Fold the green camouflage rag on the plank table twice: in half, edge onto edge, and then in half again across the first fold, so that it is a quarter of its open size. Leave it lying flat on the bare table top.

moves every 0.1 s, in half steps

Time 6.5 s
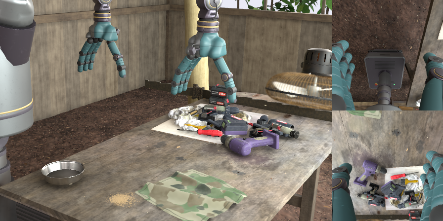C517 R542609679500600499416500554202t500381732i537616735m500616735r463616735e477434653 L426614798500600500584500446202t500620732i537383734m500383734r463383734e376435760

R497496500 L497496500
Li500497499r500497499
Li500483493r500483493
Li500472487r500472487
Li500463478r500463478
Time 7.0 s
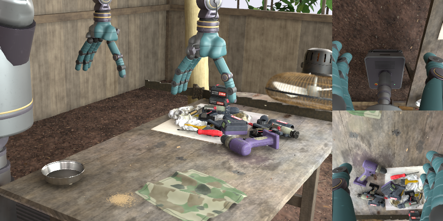C517 R542609679500600499416500554202t500381732i537616735m500616735r463616735e477434653 L426614798500600500584500446202t500620732i537362726m500383734r463362726e376435759

hold
Li500480484r500480484
hold
hold
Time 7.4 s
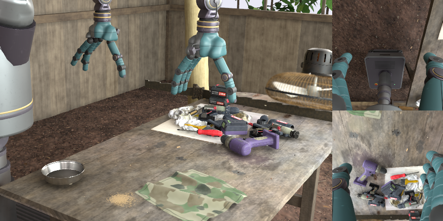C517 R542609679500600499416500554202t500381732i537616735m500616735r463616735e477434653 L426614798500600500584500446202t500620732i537338708m500383734r463338708e376435759

hold
Ri500504499r500504499 Li500499500r500499500
Ri500517493r500517493
Ri500528487r500528487
Ri500537478r500537478
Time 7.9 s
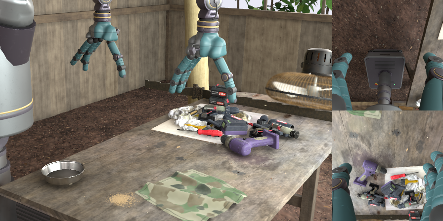C517 R542609679500600499416500554202t500381732i537632729m500616735r463632729e477434653 L426614798500600500584500446202t500619732i537335706m500383734r463335706e376435759

Ri500527482r500527482
Ri500520485r500520485
Ri500511491r500511491
hold
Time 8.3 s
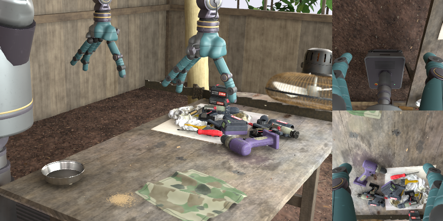C517 R542609679500600499416500554202t500380732i537663707m500616735r463663707e477434653 L426614798500600500584500446202t500619732i537336707m500383734r463336707e376435760

Rt500501500i500501499r500501499 Lm500501500
R494494492500504500500t500506500m500494500 L501498492500502500500t500494500m500506500
R490494482502510499500t500512500m500489500 L509500481499506498500t500488500m500512500
R485494469502520499500t500511500m500489500 L517500466499512498500t500489500m500512500
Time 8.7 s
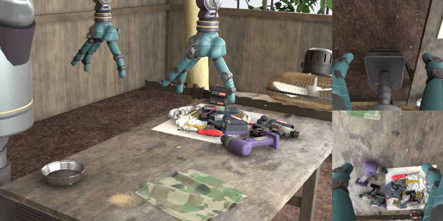C517 R541609678500600500418500557195t500387732i537662708m500610735r463662708e477433653 L427615797500600500583500444195t500613732i537336707m500390735r463336707e376435759

R479492453500530500500t500510499m500489499 L526502450500518500500t500491500m500511500
R475494447500534500500t500507499m500489499 L532502441502522499500t500493500m500511500
R476498446500536500500t500506500m500489500 L533504440502522499500t500494500m500511500
R476500448500536500500t500506500m500488500 L533502443499520498500t500494499m500511499
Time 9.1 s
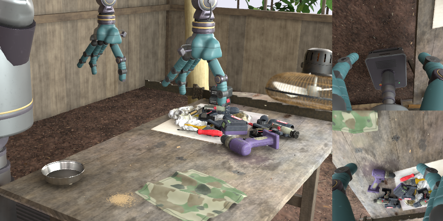C517 R537609669501600500432500573172t500397732i537662708m500597734r463662708e475429649 L433616787500600500575500434173t500604733i537336707m500403735r463336707e380435753

R476502448500534503500t500507500m500487500 L531504444499520498500t500493499m500511500
R478504452500534503500t500508500m500488500 L530504442499522498500t500492499m500512500
R478506452500534500500t500508500m500488500 L529504440499522498500t500492500m500513500
R478508452500534500500t500508500m500494500 L530502442499520498500t500491500m500512500
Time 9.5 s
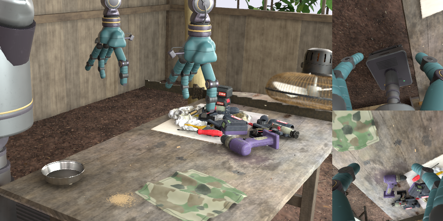C517 R533610658500600500455500589150t500405732i537662708m500582734r463662708e474428646 L440617774500600500563499422150t500596732i537336707m500417735r463336707e384437747

R478510455498534501500t500509500m500495500 L527502444499520498500t500491500m500512500
R481512455498534501500t500510500m500497500 L527502444499522498500t500491500m500512500
R480516458498534501500t500510500 L527504444499522498500t500490500m500512500
R480520458500534500500t500502500 L527504444499520498500t500490500m500512500
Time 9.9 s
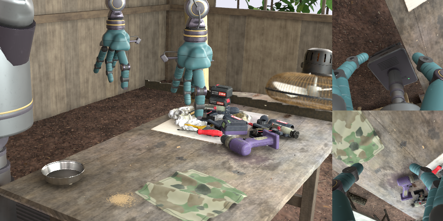C517 R529614648500600500480500598134t500414732i537662708m500576734r463662708e474429644 L447619762501600499549499413126t500586732i537336707m500432734r463336707e388438742

R481520459500534500500t500505500i500499500m500486500r500499500 L525502446499520498500t500489500m500512500e515514487
R480522458500534500500t500500499i500502498m500499500r500502498 L522502445499522498500t500489500m500512500
R481524462500534500500t500505499m500502500 L524504447498522497500t500490500m500512500
R482528464498534501500t500504500 L524504447498520497500t500490500m500512500
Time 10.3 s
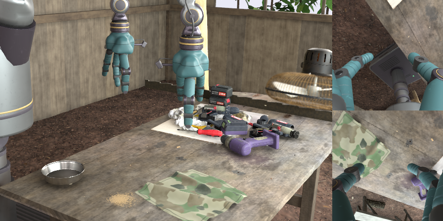C517 R525620639500600500510500599125t500419732i537660711m500572735r463660711e476432641 L453621748501600499533498405097t500573732i537336707m500448734r463336707e391440737

R485530464498534501500i500506494r500506494 L524502447499520498500t500489500m500511500
R485532464500534500500 L521502446499520498500t500488500m500505500
R482536464500536500500 L521504446499522498500t500488500m500504500
R481538467500536500500i500506495r500506495 L521504446500522497500t500488500
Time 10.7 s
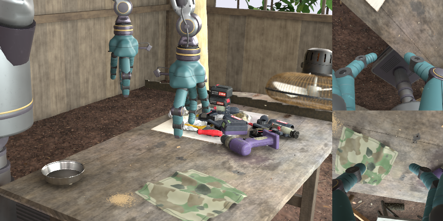C517 R521628631500600500537500593125t500422732i537660710m500575734r463660710e479437638 L459622737501600498517498401075t500560732i537336707m500457734r463336707e394442732

R486538470499534498500 L520502449499520498500t500488500m500502500
R486542470499534498500i500504496r500504496 L520502449499520498500t500488500
R486544470500534500500 L519504450499520498500t500497499m500505499
R485544472500532500500i500499501r500499501 L515504452499520498500t500489497i500504504m500519495r500504504
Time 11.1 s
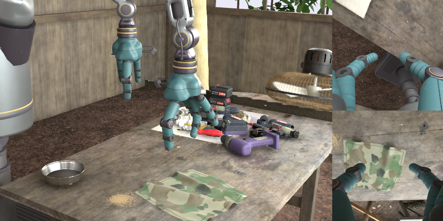C517 R519638625499600500561501579125t500422732i537665706m500575734r463665706e484445635 L463623726502600498501498400060t500548732i537336707m500460734r463336707e397445727

R488540476502528499500 L515502455498518497500t500496500i500500499m500499500r500500499
R488532484502522499500 L510500466499514498500t500492499i500502501m500506499r500502501
R493520490499516498500 L504500478499510498500t500500502i500496496m500489503r500496496
R495508493499508498500 L501498487t500500501
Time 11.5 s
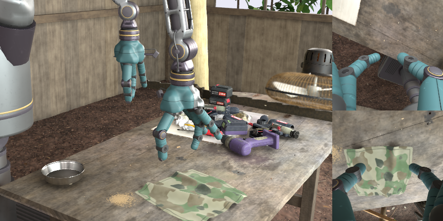C517 R517646621500600500574500567125t500422732i537664707m500575734r463664707e486452632 L466624718502600497489497401048t500542731i537343713m500466733r463343713e399446724

Li500493494r500493494
R496496498 Li500494494r500494494
L499496498i500495495m500499500r500495495
L499496498
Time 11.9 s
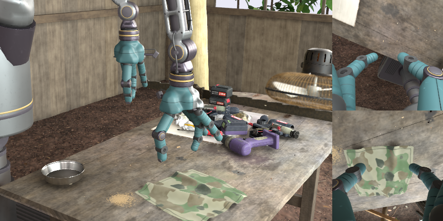C517 R517647620500600500575500566125t500422732i537664707m500575734r463664707e486452632 L466625718503600497489497401056t500543732i537340710m500459735r463340710e399446724

Li500496496r500496496
Li500496496r500496496
R497492500 L496492501
Li500496496r500496496
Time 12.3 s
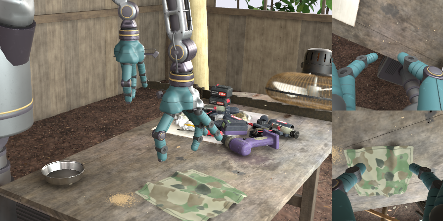C517 R517647620500600500575500566125t500422732i537664707m500575734r463664707e486452632 L466624718502600496489497401056t500543732i537341711m500459735r463341711e399446724

Li500496496r500496496
hold
R498496501 Li500496496r500496496
Li500496496r500496496
R497504500e504516509 L496504498i500496496r500496496e503516500
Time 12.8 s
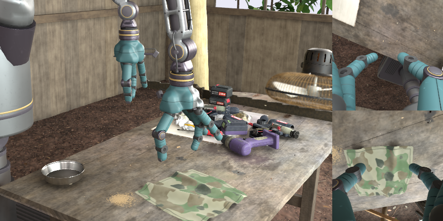C517 R517646621500600500575500566125t500422732i537664707m500575734r463664707e486452632 L466624718503600496489497401056t500543732i537344714m500459735r463344714e399446724

R497520500e504534509 L496520498i500496496r500496496e503532500
R497538500e503550505 L496538501i500496497r500496496e504548499
R499546498e504556502 L497546500i500495496r500495496e506556501
R497546500e506556501 L499546498e506556501
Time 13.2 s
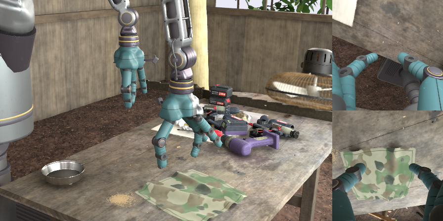C517 R517654621500600500575500566125t500422732i537664707m500575734r463664707e486460633 L466632718502600496489497401056t500543732i537344714m500459735r463347716e399454724

R497540500e504552502 L497540500i500494494e504550499
R497528500e501540504 L497528500i500494494r500494494e500542500
R497510500 L497512500i500494494r500494494e500524500
Li500496496e503512498
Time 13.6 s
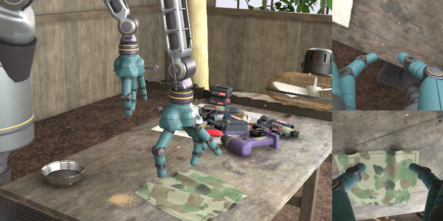C517 R517662621500600500575500566125t500422732i537664707m500575734r463664707e486467633 L466639717503600496489497401056t500543732i537343713m500459735r463342712e398461724

Lr500494494
L497498500
Li500496497
Li500496497r500493494
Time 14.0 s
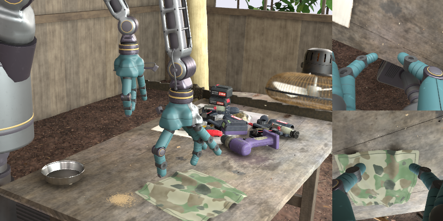C517 R517661621500600500575500566125t500422732i537664707m500575734r463664707e486467633 L466639718503600496489497401056t500543732i537345715m500459735r463343713e398461724

R500504497 Li500495496r500493494
R505512494500502500500 Li500494494
R506522491 Li500494494r500497497
R508528490
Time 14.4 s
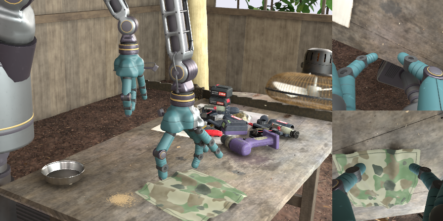C517 R518663620500600500575500566125t500422732i537664707m500575734r463664707e487470632 L466639718503600496489497401056t500543732i537341711m500459735r463337708e398461724

R507528493
R504526495
R500518497
R497508500
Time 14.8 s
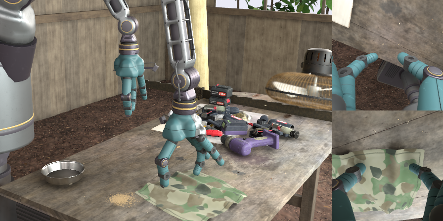C517 R519670619499600500575501566124t500422732i537664707m500574734r463664707e489476631 L466639718503600497489497401056t500543732i537342712m500459735r463336707e398461724

R496504498
R497502500m500501501
R497500500m500501501
hold
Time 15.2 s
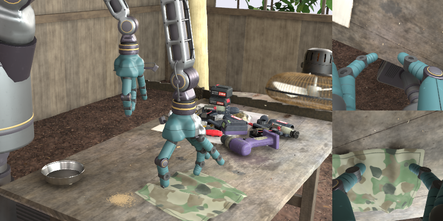C517 R520670618500600500575500566124t500422732i537664707m500574734r463664707e489476630 L466639718503600496489497401056t500543732i537342712m500459735r463336707e399461724

Rm500502501
hold
R496498501
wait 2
R496500501
R495500511
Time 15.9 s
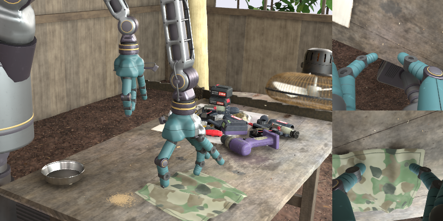C517 R519670618501600500575499566125t500422732i537664707m500575735r463664707e489476630 L466639718503600496489497401056t500543732i537342712m500459735r463336707e399461724

R493500525500496503500m500502500
R490500549500494503500
R487500565498492501500
R486500574498492501500
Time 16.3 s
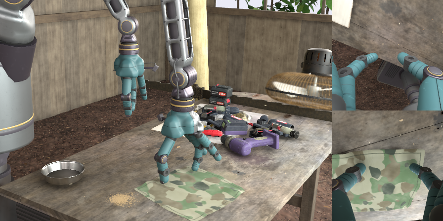C517 R518670629500600500572499569126t500422732i537664707m500576735r463664707e490475635 L466639718503600496489497401056t500543732i537342712m500459735r463336707e398461724

R487500575498492501500t500502500m500497500
R486500574498492501500t500505500i500495504m500492500r500495504
R486500574498492501500t500509500i500490508m500487500r500490508
R486500574500492503500i500490508m500491500r500490508
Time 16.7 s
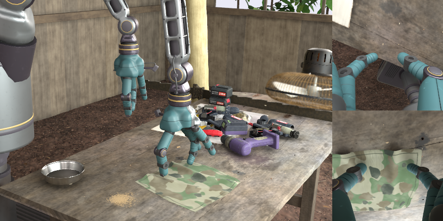C517 R517670644500600500569500573112t500426732i537657712m500566734r463657712e490474647 L466639718503600497489497401056t500543732i537342712m500459735r463336707e399461724

R486500574500492503500i500490508r500490508
R487500568498492501500t500506500i500490507m500498500r500490507
R487500561498492501500t500505500i500489507r500489507
R489500547t500505500
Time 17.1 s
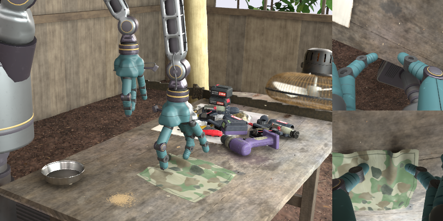C517 R515670656500600499565500576102t500431732i537646720m500562734r463646720e489474659 L466639718503600497489497401056t500543732i537342712m500459735r463336707e399461724

R491500533501496502500t500504500i500499501m500500501r500499501
Ri500505497m500500501r500505497
Rt500503500i500508495r500508495
Ri500508494r500508494
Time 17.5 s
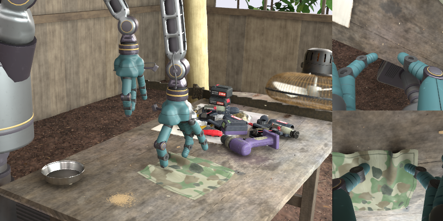C517 R515670660500600500564500577098t500434732i537648719m500561734r463648719e488474662 L466639718503600497489497401056t500543732i537342712m500459735r463336707e399461724

Ri500507495r500507495
R497498502t500504500i500506495m500498501r500506495 L500498497502502499500
R497488500t500513499i500501499m500484499r500501499 L508498477502506499500
R499474496t500523496i500493505m500468494r500493505 L518498453502510499500
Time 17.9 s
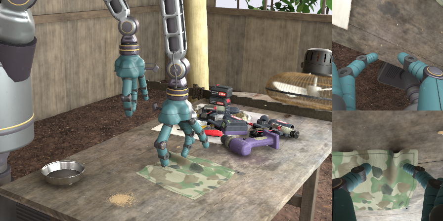C517 R515669660499600500564500577091t500438732i537655714m500557734r463655714e488474662 L467639716503600497487497401056t500543732i537342712m500459735r463336707e399461723

R510458483t500533493i500490507m500455488r500490507 L529498430502514499500
R520452469t500532493i500489507m500461488r500489507 L538500415502516499500
R524460461501500502500t500495503i500515488m500511506r500515488 L534504423502516499500
R514480475t500490505m500523510 L518502456
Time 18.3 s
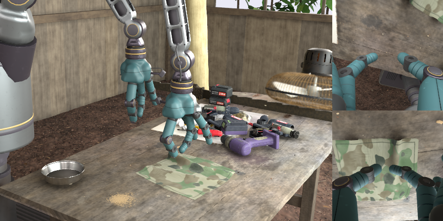C517 R519661654499600501564500577033t500464729i537654715m500525730r463654715e486467658 L475640699502600498475498403056t500543732i537342712m500459735r463336707e403465712

R504492495t500489505i500514490m500523509r500514490
Rt500497502i500505496m500509502r500505496
R498496501500500500500 L496496501500500500500
R497496502i500501499r500501499 L498496497
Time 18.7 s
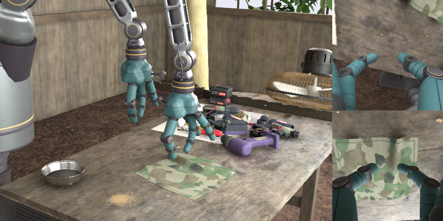C517 R519661654499600501564500577055t500456732i537663707m500540734r463663707e486467657 L475640698502600498475499403056t500543732i537342712m500459735r463336707e403466711

R494498512i500501499r500501499
R488502525
R486504536
R486504539
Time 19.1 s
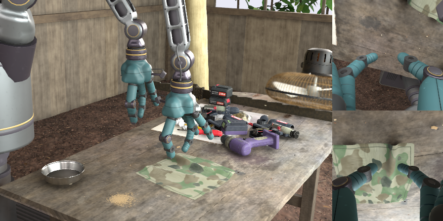C517 R517662660499600501564500577056t500456732i537664706m500541734r463664706e486467660 L475640698502600498475499403056t500543732i537342712m500459735r463336707e403466710

R486506536
R486514532
R488520525
R493518517
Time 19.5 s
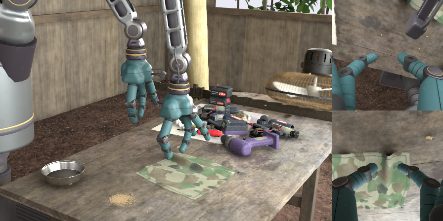C517 R515666667499600501564500577056t500456732i537664706m500541734r463664706e486470666 L475640698502600498475499403056t500543732i537342712m500459735r463336707e403466710

R497512510
R497508502
R497502500
R497500500
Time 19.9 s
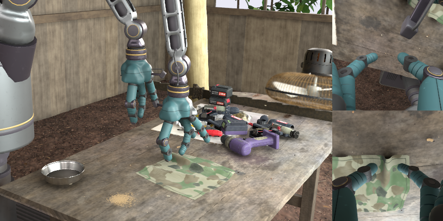C517 R515668667499600501564500577056t500456732i537664706m500541734r463664706e487473667 L475640698502600498475499403056t500543732i537342712m500459735r463336707e403466710

hold
R499500498
hold
hold
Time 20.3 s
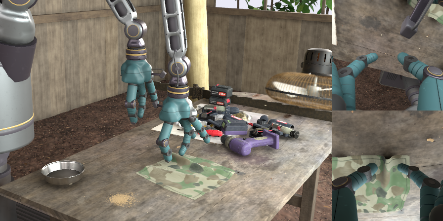C517 R515669667499600501564500577056t500456732i537664706m500541734r463664706e487474667 L475640698502600498475499403056t500543732i537342712m500459735r463336707e403466710

R498496501
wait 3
R499498498
hold
R497500500
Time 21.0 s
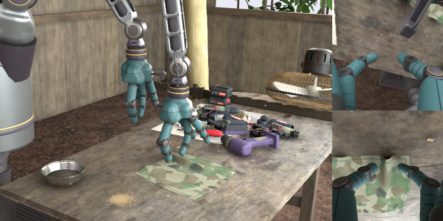C517 R515669667499600501564500577056t500456732i537664706m500541734r463664706e487474667 L475640698502600498475499403056t500543732i537342712m500459735r463336707e403466710

R497500500
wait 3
R497498500
R497500500
hold
